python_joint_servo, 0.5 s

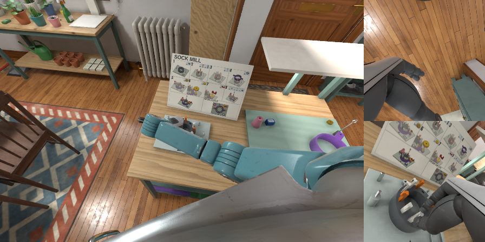R joints 30 -2 -43 67 -22 -99 103, 471 -139 879, 2 -5 -100, 41 -91 6, 1, tips 16 35 124, 16 57 126, 7 45 62. L joints -45 15 -1 66 2 -56 -1, -258 381 718, -95 20 -25, -27 -9 96, 96, tips 15 12 123, 21 -106 124, 4 -106 125. Torso joints 457. Base. Head -21 54. Camera 96 -26 1505, 55 -21 -81, -36 -93 0
right.servo_j([0.519, -0.028, -0.757, 1.173, -0.376, -1.732, 1.796])
right.gripper.move(0.001)
right.move_thumb(0.016, 0.035, 0.124)
right.move_index(0.016, 0.057, 0.126)
right.move_middle(0.007, 0.045, 0.062)
left.servo_j([-0.791, 0.254, -0.018, 1.149, 0.034, -0.981, -0.009])
left.gripper.move(0.096)
left.move_thumb(0.015, 0.012, 0.123)
left.move_index(0.021, -0.106, 0.124)
left.move_middle(0.004, -0.106, 0.125)
torso.move(0.457)
base.move(0.000, 0.000, 0.000)
head.move(-0.364, 0.942)

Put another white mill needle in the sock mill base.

right.servo_j([0.544, -0.009, -0.819, 1.137, -0.314, -1.716, 1.849])
right.gripper.move(0.000)
right.move_thumb(0.017, 0.047, 0.120)
right.move_index(0.018, 0.044, 0.121)
right.move_middle(0.007, 0.044, 0.063)
left.servo_j([-0.789, 0.254, -0.019, 1.146, 0.034, -0.980, -0.009])
